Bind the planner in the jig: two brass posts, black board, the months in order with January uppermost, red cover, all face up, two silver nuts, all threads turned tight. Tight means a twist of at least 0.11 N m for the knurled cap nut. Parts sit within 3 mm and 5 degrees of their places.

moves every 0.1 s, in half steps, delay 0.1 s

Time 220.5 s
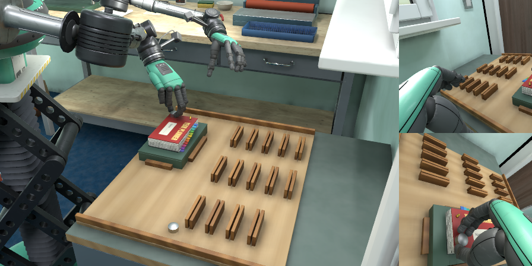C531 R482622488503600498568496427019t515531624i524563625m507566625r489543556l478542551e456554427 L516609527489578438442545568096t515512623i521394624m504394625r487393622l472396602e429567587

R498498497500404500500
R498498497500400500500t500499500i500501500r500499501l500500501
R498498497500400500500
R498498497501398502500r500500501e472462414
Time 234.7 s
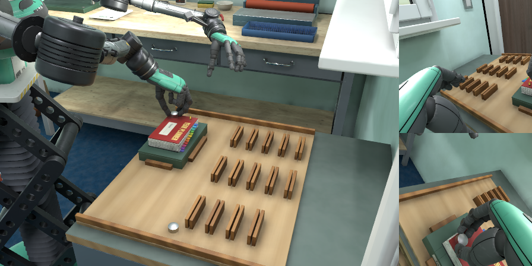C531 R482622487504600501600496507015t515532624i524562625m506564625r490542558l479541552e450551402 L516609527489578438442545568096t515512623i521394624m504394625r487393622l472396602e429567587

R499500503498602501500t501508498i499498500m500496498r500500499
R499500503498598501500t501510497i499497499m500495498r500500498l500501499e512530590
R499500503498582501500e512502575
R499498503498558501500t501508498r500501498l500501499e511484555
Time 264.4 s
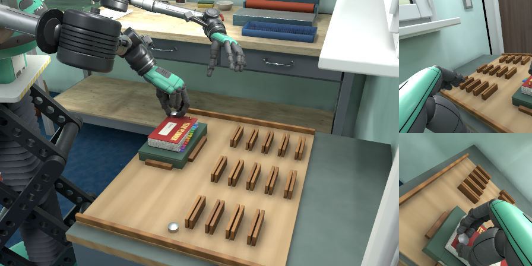C531 R482623488504600500597496475012t513534623i524560624m506564625r490540560l479540555e453550411 L516609527489578438442545568096t515512623i521394624m504394625r487393622l472396602e429567587

R501500497498518501500t506518493i498493498m500488495r500501497l500501498
R499500498500506500500t507520493i498492498l500501498
hold
Ri498492497r499501499l500501499
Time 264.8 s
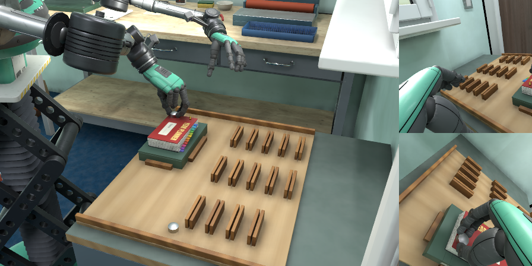C531 R482623488504600499593496463012t514535623i524560625m506564625r490541557l479541552e454552415 L516609527489578438442545568096t515512623i521394624m504394625r487393622l472396602e429567587

R501500497500504500500t505517493i498493497
R501500497500522500500t505516494m500489495r500501499
R502500499500540500500i498494498m500490496r500502499e504514533
R500500500500530500500t506518494i498493498m499489496
Rt506519493
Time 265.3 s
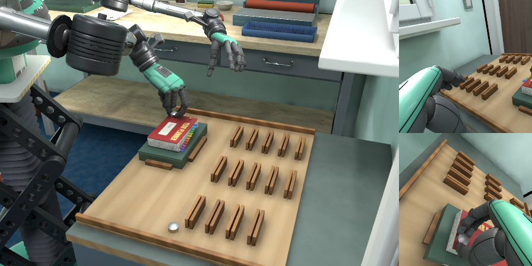C531 R482623488504600499586496450013t513534623i524560624m507564625r490542556l478542551e455554418 L516609527489578438442545568096t515512623i521394624m504394625r487393622l472396602e429567587

R499500498500502500500
hold
R499500498500506500500
R501500497500538500500t506517494
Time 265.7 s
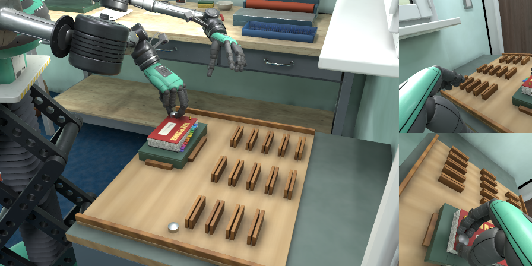C531 R482623488504600499584496445012t514534623i524560625m505564625r490543556l478542551e455555420 L516609527489578438442545568096t515512623i521394624m504394625r487393622l472396602e429567587

R501500497500568500500e504510554
R499500498498552501500
R499500498498520501500
hold
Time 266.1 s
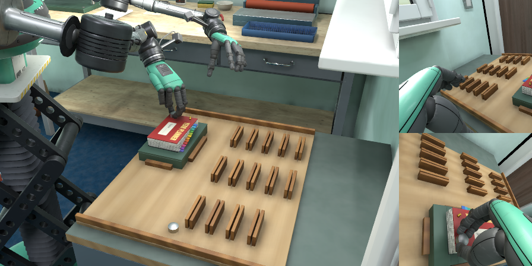C531 R483623488503600497561496421012t514534623i524560625m505564625r490543556l478542551e455556427 L516609528489578438442546568096t515512623i521394624m504394625r487393622l472396602e429567587

hold
Rt503508498i499497499m500495498
R499498498t499500500i500499500m500501500
R499498498500498500500t500499500i500501500
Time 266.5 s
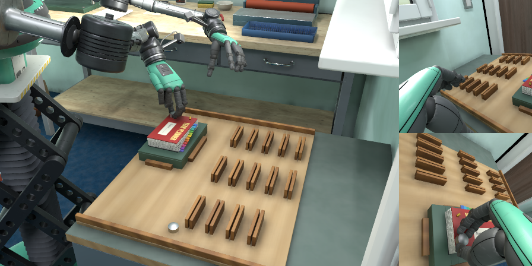C531 R483623488502600497560496420014t514533624i524561625m505564625r490543556l478542551e455556428 L516609527488578438442545568096t515512623i521394624m504394625r487393622l472396602e429567587

R497498499500496500500t500499500i500501500m500502500
R497496499500482500500t501499500i500502500m500502500e503484489
R499496498500466500500t501498500i500502500m500503500
R499496498502446499500m500501500
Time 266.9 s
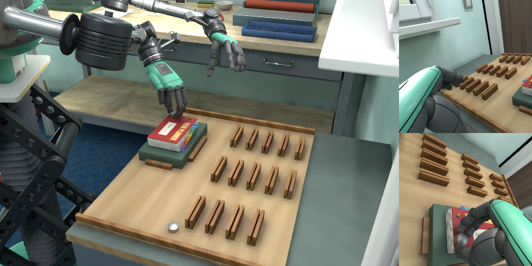C531 R482622488503600497567496426018t514531624i525564625m505566625r490543556l478542551e455555427 L516609527489578438442545568096t515512623i521394624m504394625r487393622l472396602e429567587

R497498499501428502500m500499500
R497496499501420502500t500498500i499501500m500499500r500500503l500499503e497460438
R499498498500420500500t500497500i499502500m501500500r500498506
R499500498502420499500r500499503l501497504
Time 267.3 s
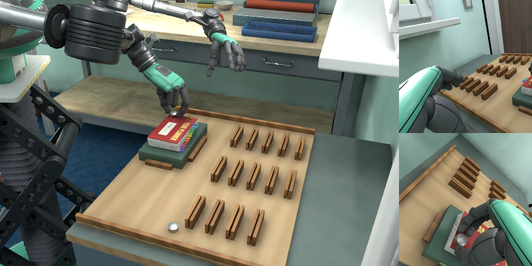C531 R482622487504600499595496470021t515529624i524565625m505566625r490543558l478541553e455548416 L516609527488578438442545568096t515512623i521394624m504394625r487393622l472396602e429567587

R499500498502422499500r500498505l501499504e480468435
R498500497500436500500r500499505l501499504
R499500498501456502500
R500502500501476502500l500500502
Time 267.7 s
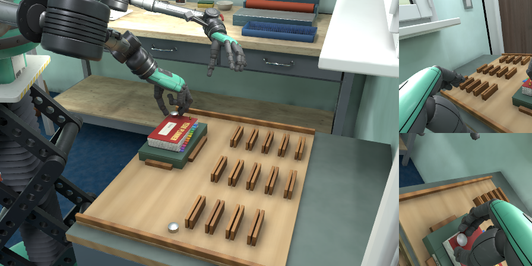C531 R482622487504600500597496522024t515527624i524566625m506567625r490541564l479539558e451542403 L516609527489578438442545568096t515512623i521394624m504394625r487393622l472396602e429567587

Rr500500501
hold
R500498500502500499500
hold
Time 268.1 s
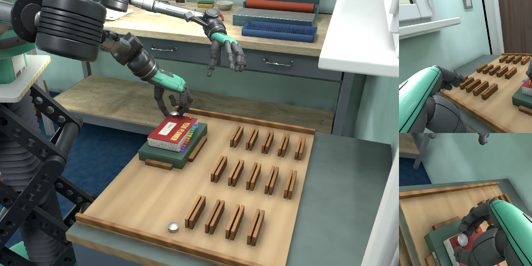C531 R482622487504600501596496529024t515527624i524566625m506567625r490541566l479539559e450541400 L516609527488578438442545568096t515512623i521394624m504394625r487393622l472396602e429567587

hold
R500502500t500501500i500498500m500497500
R500504500t500504500i500496500m500495500
R500504500i500496500m500495500
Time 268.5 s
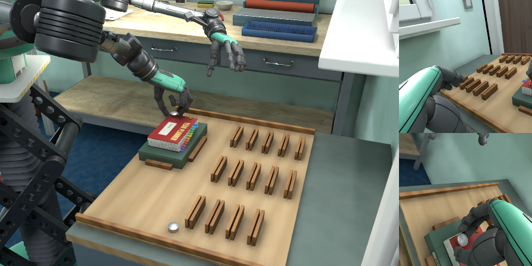C531 R482623487504600502596496529022t515528624i524565625m506565625r490541566l479539559e450541400 L516609527489578438442545568096t515512623i521394624m504394625r487393622l472396602e429567587

R499502498500502500500i500496500m500500499
R497502499500512500500t500503500m500501499
R497502499500526500500t501505499i500498499m500495499
R498500501498540501500t502514495i499493497m499490497r500500497l500500498e514512534
